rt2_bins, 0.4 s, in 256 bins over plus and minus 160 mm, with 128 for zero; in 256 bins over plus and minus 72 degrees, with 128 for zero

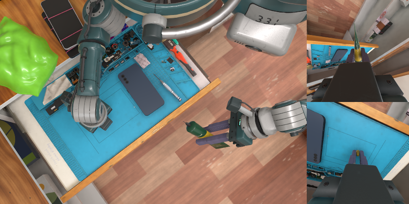R 382 -382 23, -1 0 -100, 87 -50 0, 11. L 397 -103 124, 21 -63 -75, 94 -9 33, 20. Camera 474 -230 886, -19 -1 -98, -13 99 1

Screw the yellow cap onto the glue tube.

0 127 133 163 129 124 135 229 128 128 128 128 128 128 214
